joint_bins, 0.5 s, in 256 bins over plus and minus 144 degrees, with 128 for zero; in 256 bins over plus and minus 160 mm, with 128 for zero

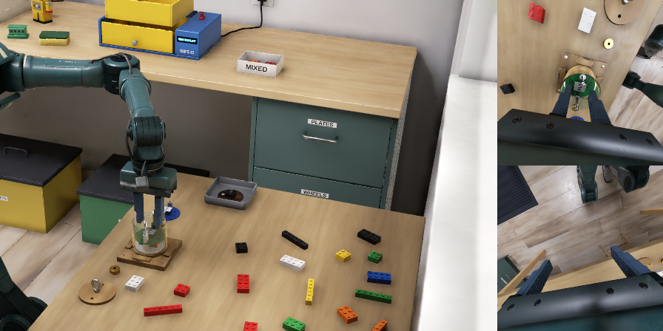R joints 97 64 -83 129 -79 98 -115, 341 -239 165, 0 0 -100, 0 100 0, 110. L joints 92 32 -93 82 -89 88 -29, 531 160 90, 0 1 -100, -98 -18 0, 32. Torso joints 279. Base. Camera 1274 -1007 946, -36 81 -46, 90 43 5

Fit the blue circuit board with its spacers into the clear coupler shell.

128 128 128 128 128 128 128 255 130 136 129 134 129 130 126 81 128 128 128 128
